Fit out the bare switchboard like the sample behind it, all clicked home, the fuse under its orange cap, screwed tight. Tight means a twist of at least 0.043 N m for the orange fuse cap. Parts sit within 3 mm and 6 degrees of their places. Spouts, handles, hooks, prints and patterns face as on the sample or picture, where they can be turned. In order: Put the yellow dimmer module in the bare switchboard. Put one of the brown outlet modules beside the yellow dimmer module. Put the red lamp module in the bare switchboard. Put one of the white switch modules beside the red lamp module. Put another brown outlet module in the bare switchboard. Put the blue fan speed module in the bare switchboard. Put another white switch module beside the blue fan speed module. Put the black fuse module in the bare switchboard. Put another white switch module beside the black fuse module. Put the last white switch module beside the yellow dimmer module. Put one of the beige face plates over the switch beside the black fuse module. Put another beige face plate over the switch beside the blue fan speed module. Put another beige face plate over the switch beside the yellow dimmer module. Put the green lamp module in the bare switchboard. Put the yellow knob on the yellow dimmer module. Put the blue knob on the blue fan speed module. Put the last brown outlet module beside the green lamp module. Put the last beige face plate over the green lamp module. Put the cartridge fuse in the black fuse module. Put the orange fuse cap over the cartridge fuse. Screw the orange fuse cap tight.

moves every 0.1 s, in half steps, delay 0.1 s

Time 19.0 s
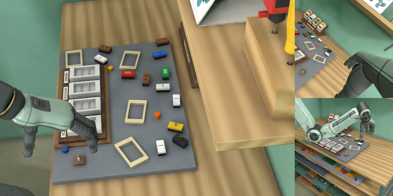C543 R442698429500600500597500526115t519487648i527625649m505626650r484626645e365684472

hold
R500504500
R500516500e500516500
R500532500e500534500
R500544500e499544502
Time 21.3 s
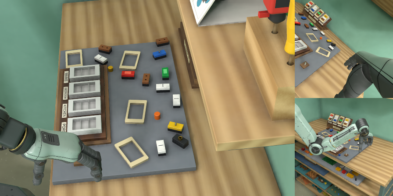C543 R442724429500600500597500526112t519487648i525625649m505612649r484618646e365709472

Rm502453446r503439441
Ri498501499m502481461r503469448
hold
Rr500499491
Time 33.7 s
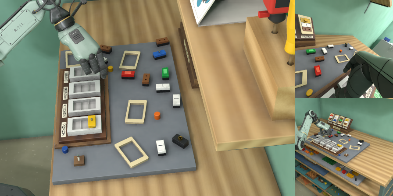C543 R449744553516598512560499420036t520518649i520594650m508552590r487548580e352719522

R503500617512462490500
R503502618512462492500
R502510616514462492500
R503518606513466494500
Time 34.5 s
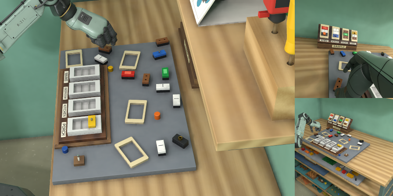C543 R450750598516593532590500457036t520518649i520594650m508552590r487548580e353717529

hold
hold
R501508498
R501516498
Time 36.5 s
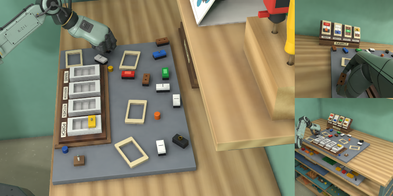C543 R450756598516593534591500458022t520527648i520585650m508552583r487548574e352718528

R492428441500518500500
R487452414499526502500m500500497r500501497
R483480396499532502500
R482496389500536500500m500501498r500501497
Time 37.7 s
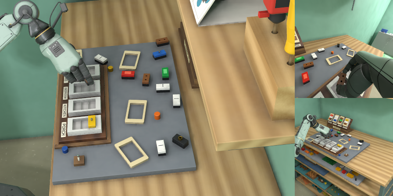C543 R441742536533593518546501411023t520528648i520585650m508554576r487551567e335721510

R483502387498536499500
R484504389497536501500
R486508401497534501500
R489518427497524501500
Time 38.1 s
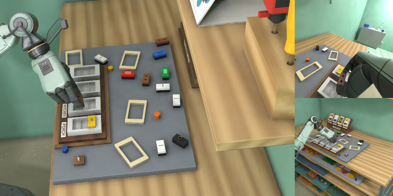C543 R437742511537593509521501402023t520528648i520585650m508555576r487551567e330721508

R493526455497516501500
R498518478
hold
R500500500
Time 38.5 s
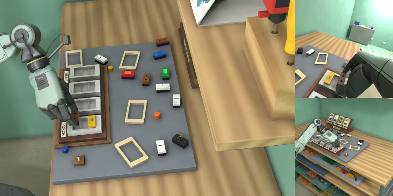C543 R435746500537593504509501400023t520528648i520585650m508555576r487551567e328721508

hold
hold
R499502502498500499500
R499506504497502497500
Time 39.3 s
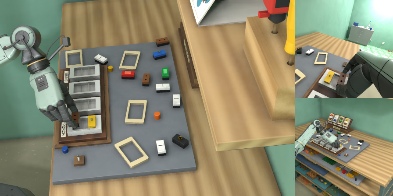C543 R435749500538592502508499400023t520528648i520585650m508555576r487551567e327721507

R500512500
R500508500
hold
hold
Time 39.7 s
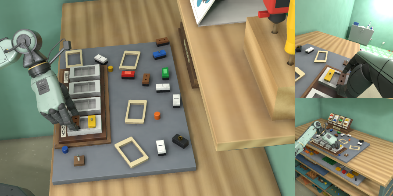C543 R435751500538592502508499400023t520528648i520585650m508555576r487551567e326721507

Rt500506499i500494499
Rt500499500i499500500
Ri500501500
hold
Rt500499500i500501500
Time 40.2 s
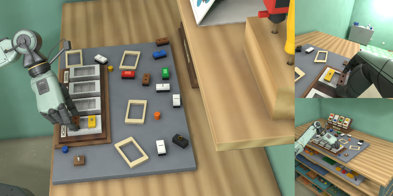C543 R435752500538593502508499400025t519526649i520587650m508555576r487551567e326721507

Ri500501500
Rt500497500i500503500
hold
Ri500501500m500499503r500499502
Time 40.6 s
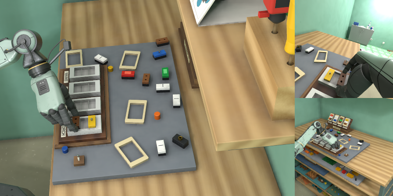C543 R435752500538593502508499400027t519525649i520588650m508555576r487551567e326721507

Rt500498500m500498508r500499506
R500494500m500498509r500498509
R500486500i499500500m500499509r500497508
R501482498500500504500t500504500i499497500m500500507r500499507
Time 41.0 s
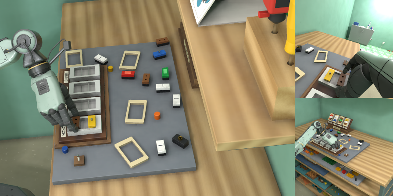C543 R435751500538593502508499400029t519522649i520589650m508552583r487550572e326721507

R504482495500500513500t500508500i500494500
R506488496499500519500t500511500i501490500
R507494498499500521500t500511500i501489500r500500501
R506498500497500520500t500510500i501489500
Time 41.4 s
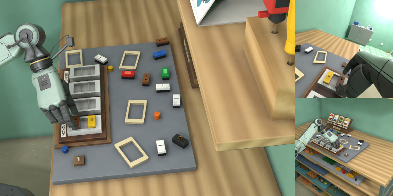C543 R435748500530595502508500400020t519529649i520584650m508552589r487549579e332721509

R504500501499500521500t500501500i500498500
R504500501499500521500t501505499i501494499m500500498r500500498
R504500500499500521500t500499500i500498500m500501500r500500501
R504500500499500515500t500503500i500496500m500500501r500500501
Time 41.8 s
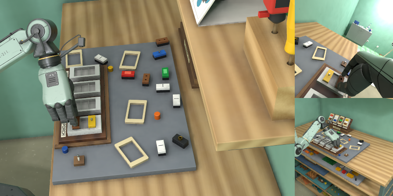C543 R435748500515599501508500400009t519536648i521576650m508552589r487549579e341721511

R502502501500500506500t500498500i500501500m500500501r500500501
R500500500499500502500t500505499i500496499m500500499r500500499
Rt500501500i500499500m500500499r500500499
R500504500t500499500i500501500
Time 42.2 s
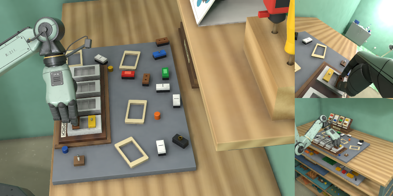C543 R436748500508600500508500400006t520538648i521573650m508553590r487549580e345720512

R500508500t500503499i500497499m500500499r500500499
R500510500t501509498i502491498m500500496r500500496
R500514500t501512497i502489497
R500520500m500500496r500500496
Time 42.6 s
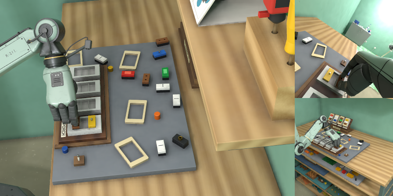C543 R436749500508600500508500400000t520541647i522569649m508553588r487549578e345720512

R500528500m500500496r500500497
R498532499m500500496r500500497
R498534499t500503500m500500496r500501497
R500534500m500500496r500501497
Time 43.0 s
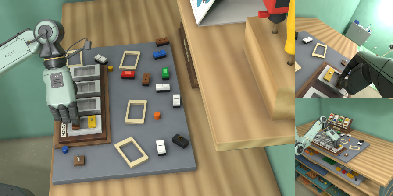C543 R436750500509600500508500400000t521548645i523563647m508553582r487549573e345720512

Ri500497500r500501497
Rm500500497r500501497
hold
Rt500501500i500500501m500501498r500501498
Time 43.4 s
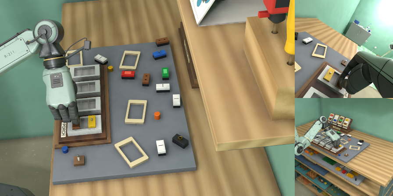C543 R436750500510600500508500400000t520548646i523563647m508553578r487550570e345720512

R501520503500498504500t500498501i500503501m500501500r500501500
R505490508500494506500t499487502i498515502m500499503r500499504
R519470530498480506500t499475503i497527503m500499509r500497508
R536464563499462502500t499473502i497528502m500499511r500497509
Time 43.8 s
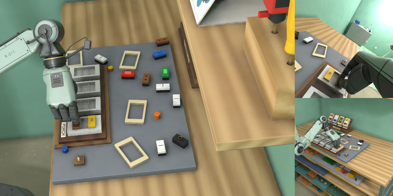C543 R436749500508600501510500401000t520545647i523566648m508554578r487551569e345721512

R545476581499450502500t500481501r500499507
R549490587499444502500m500499504r500500505
R551500585500444504500m500500502
R553500586499444502500
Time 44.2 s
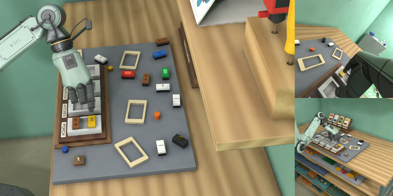C543 R445744516505600502544499410035t519519649i520594650m508552588r487548579e350720515

R551500587500444500500
R551500587500444500500
R551500587499444502500
R551498587499446502500
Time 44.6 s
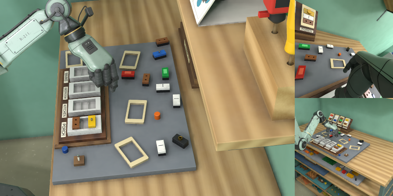C543 R457744535502600501577499436036t519518649i520594650m508552589r487548580e356718519

R551504585500446500500
R549512585500446500500
R541524573500454500500
R530536552501466498500
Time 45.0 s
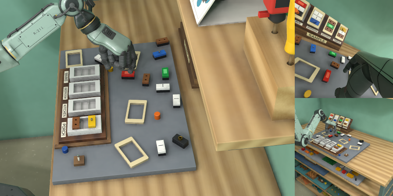C543 R468745554499600499596501473036t519518649i520594650m508552589r487548580e364715524

R517534528503480499500
R507518509
hold
R498500499501500498500
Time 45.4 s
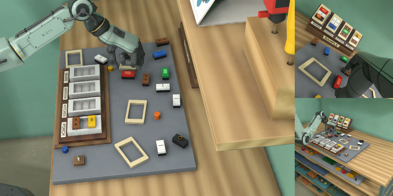C543 R473751562499600499599501489036t519518649i520594650m508552589r487548580e367714525

hold
R500504500
R500512500
R500520500500498500500
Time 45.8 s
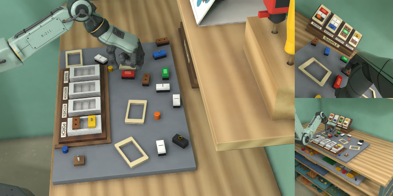C543 R472752562500600500599500489036t519518649i520594650m508552589r487548580e366714525

R500522500
R500520500
R500518500
R500514500t500505500i500496500
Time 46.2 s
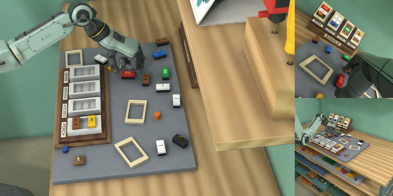C543 R472756562500600500600500490036t519518649i520594650m508552589r487548580e365715524

R500508500t500508500i500492500
R500504500t500511500i500489500
Rt500501500i500498500
Rt500505499i500494499m500500499r500501498
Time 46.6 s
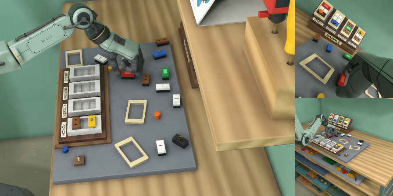C543 R472758562500600500600500490026t519525649i520587650m508552589r487548580e365715524

Rt500509498i501490498m500500496r500500496
Rt501514497i502486497
Rm500500496r500500496
Ri502487497m500500496r500500496
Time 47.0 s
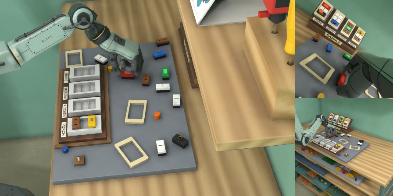C543 R472758562500600500600500490022t519527648i520585650m508552586r487548577e365715524

R498488499500498500500t501512498m500500496
R496464499500492500500m500500496r500500497
R487446500500478500500m500500496r500501497
R478442500502462501500
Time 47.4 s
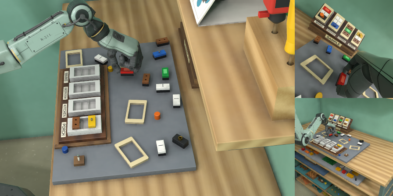C543 R472753562500600500600500495022t519527648i520584650m508553581r487548572e365715524

R472450500502452501500t501513498m500500497r500501497
R470464500500448500500
R468478499500448500500m500501497r500501498
R468488501499448502500
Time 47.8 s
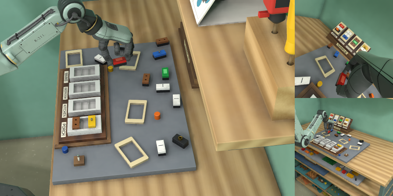C543 R466743562501600500595499531023t519527649i520584650m508553578r487550569e363716520

R468494501501448503500r500502499
R470496500501448503500
R470498500502448501500
R470500501502448501500
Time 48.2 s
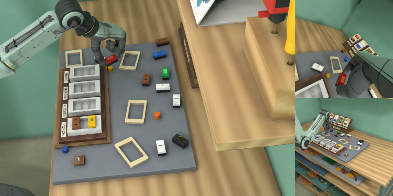C543 R458742562501600500575500566023t519527649i520584650m508554576r487552568e362717517

R468502501499448502500
R468502501499448502500
R470502500501448503500
R470502500501448503500
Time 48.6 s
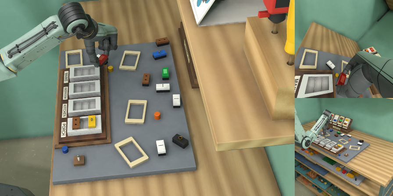C543 R451742562501600500544500590023t519527649i520584650m508554576r487552568e363716516

R468504499499448502500
R468506501499448502500
R471512502499454502500
R478520500499464502500
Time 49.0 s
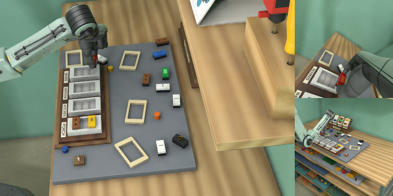C543 R444743562501600500506500600023t519527649i520584650m508554576r487552568e368715516

R487520500499476502500
R494510500
hold
hold
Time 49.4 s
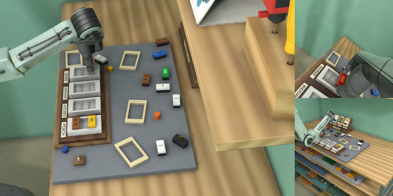C543 R442746562500600500491500600023t519527649i520584650m508554576r487552568e369714516

hold
R502502501501502498500
R502506501500502496500
R500510500
R498514499
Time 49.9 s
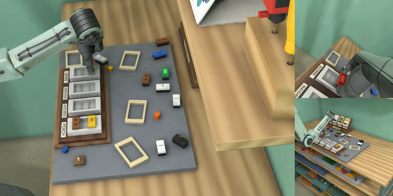C543 R442747562502600500492500600023t519527649i520584650m508554576r487552568e368715516

R500516500
R500516500
R500512500
R500508500
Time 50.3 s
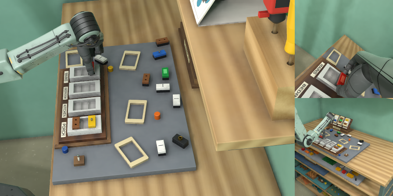C543 R442750563502600500492501600023t519527649i520584650m508554576r487552568e367715516

R500504500
hold
hold
Rt501507499i500494499
Rt500499500i500499500
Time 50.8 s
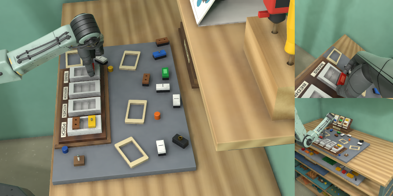C543 R442751563502600500492501600023t519527649i520584650m508554576r487552568e367715516

Ri500501500
Rt500499500
Ri500501500
Rt500499500i500501500
Rt500496500i500504500
hold
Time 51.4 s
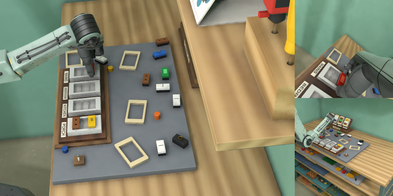C543 R442751563502600500492501600026t519525649i520587650m508554576r487552568e367715516

Ri500502500m500499503r500499502
Rt500499500m500499507r500498506
R500496500m500498509r500497508
R500486500t500501500m500499508r500498508
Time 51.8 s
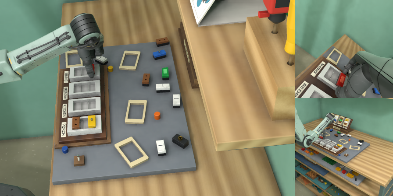C543 R442751563502600500492501600031t519521649i520590650m508553579r487551570e367715516

R500482500t500505500i500497500m499500508r500499507
R499484502t500508500i500493500
R501488503t500511500i500490500
R501496503501500503500t500511500i501489500m500501501
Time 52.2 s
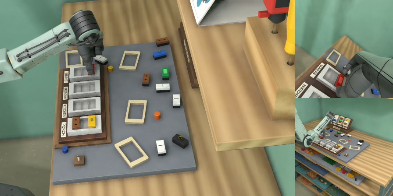C543 R442748563502600500492501600025t519525649i520587650m508552589r487548579e368715516

Rt500511500i501489500
Rt500501499i500497499
R500500500499500502500t501505498i501493498m500500498r500500498
Rt500501500i500498500m500500499r500500499
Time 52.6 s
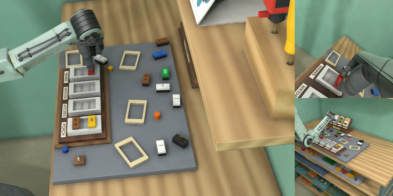C543 R442748563501600500492500600008t519537649i521575650m508552590r487548580e368715516

R500502500m500499500r499500500
Rt500501501i500500501m500500501r500500501
Rt500501500
Rt500506498i501494498m500500498r500500498
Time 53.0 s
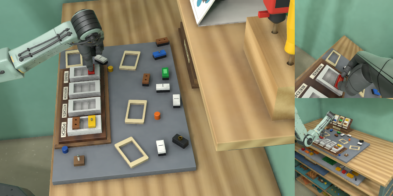C543 R442748563500600500492500600005t520538649i521573650m508552589r486548580e369714516

R500502500t499500500i500501500m500501500r500500501
R500506500t500504499i500497499m500500499r500500499
R500510500t501507499i501494499m500500497r500501497
R500516500t501511497i501490497r500500496
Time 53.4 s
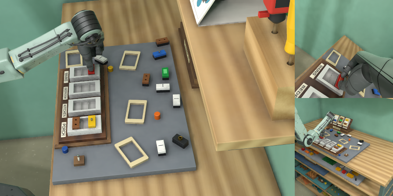C543 R442749563500600500492500600001t519541648i521571649m508553589r487548579e369715516

R501522498m500500496r500500496
R498528499t501506498m500500496r500500497
R500534500t501504499i501497499m500500496r500500497
R500536500499500502500m500500496r500501497
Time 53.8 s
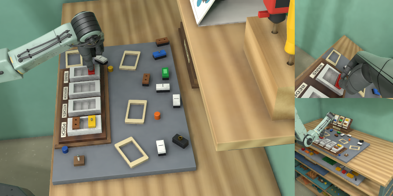C543 R442749563501600500492500600000t520545647i522566648m508553583r486549574e369714516

R498538499m500500496r500501497
R498538499t500505499i500496499r500501497
Rm500500497r500501497
hold
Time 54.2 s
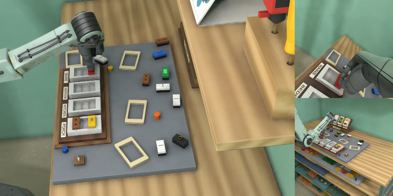C543 R442749563501600500492500600000t520545647i522566648m508553579r486550570e369714516

Rm500501497r500501498
R499522502500498500500t500502500i500499500m500501499r500500499
R500494506500492500500t500491501i499510501m500499503r500499504
R504476518502478494500t500478502i498523502m500499509r500498510
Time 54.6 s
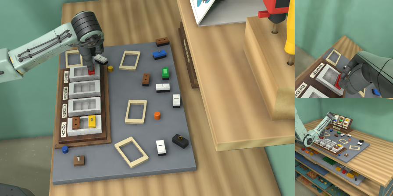C543 R442749563501600500491500600000t520545647i522566648m508554577r486551568e369714516

R508468535503462486500t500475502i497527502m500499507r500498510
R507476543504452484500t500481501i498519501
R508488548506446483500m500500506r500500503
R510502547510446485500
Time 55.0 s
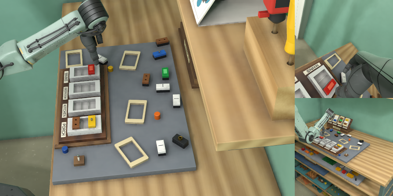C543 R444744571510599504461500592033t520520649i519593650m508552584r486548579e375712520

R511512545511448487500
R511524540509452488500
R507538533508460490500
R504534523507472492500
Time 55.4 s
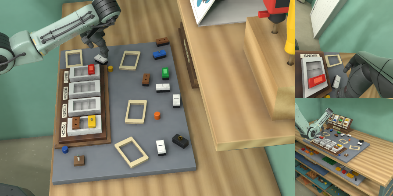C543 R447748581516597516429500571036t520518649i519594650m508552590r486549580e383707526

R503516510
hold
hold
hold
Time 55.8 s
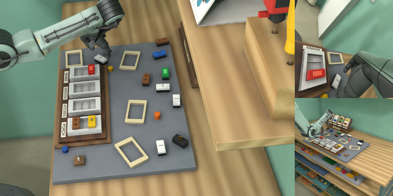C543 R447751584517597520424500564036t520518649i519594650m508552590r486549580e384705528

R500502500
R500506500
R500512500
R500518500
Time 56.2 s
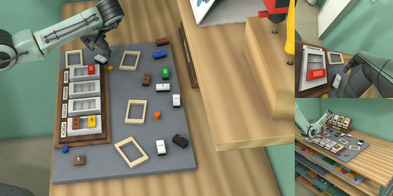C543 R447752584517597520424500565036t520518649i519594650m508552590r486549580e384706527

R500522500
R500522500
R500518500
R500512500t500505500i500496500
